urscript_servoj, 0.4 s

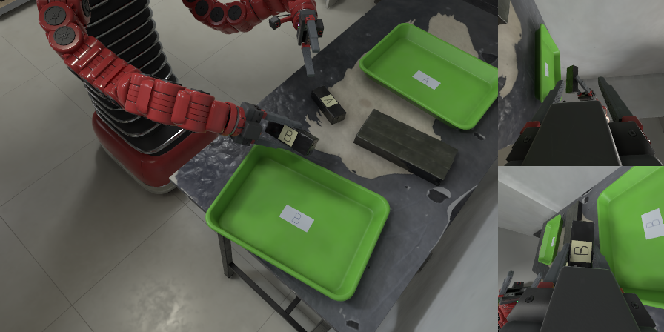R joints 42 24 -23 12 31 -27 16, 810 -81 165, 57 66 -49, 8 -63 -77, 44. L joints 42 9 -29 25 30 -31 32, 721 103 206, 72 -70 0, 0 0 100, 68. Torso joints 498. Camera 1082 -523 870, -35 38 -85, 73 68 1
servoj([0.7350, 0.4110, -0.3951, 0.2029, 0.5484, -0.4700, 0.2725]) # right
rq_move(116) # right
servoj([0.7261, 0.1566, -0.5088, 0.4341, 0.5215, -0.5485, 0.5571]) # left
rq_move(39) # left
set_torso([0.498])

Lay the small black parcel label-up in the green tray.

servoj([0.6748, 0.5010, -0.3539, 0.1146, 0.4686, -0.4387, 0.0944]) # right
rq_move(129) # right
